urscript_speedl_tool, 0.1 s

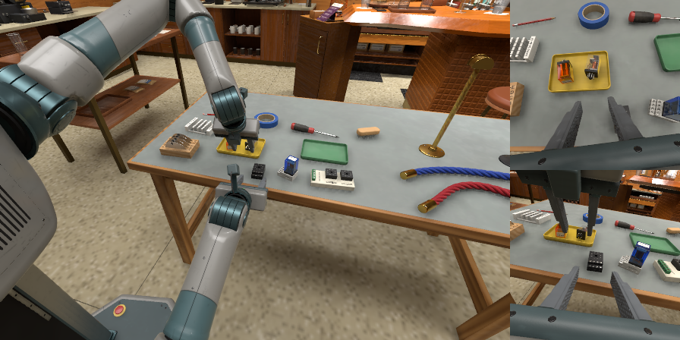R -12 512 562, 18 42 89, 98 0 -20, 62. L -43 473 688, 9 85 53, 99 0 -17, 51. Camera 563, 0 64 77, 100 1 0

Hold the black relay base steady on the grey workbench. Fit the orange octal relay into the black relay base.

speedl(in_tool([0.000, 0.000, 0.000, 0.00, 0.00, 0.00]), a=5) # right
rq_move(131) # right
speedl(in_tool([0.129, -0.113, 0.098, 0.06, 0.62, -0.10]), a=5) # left
rq_move(154) # left
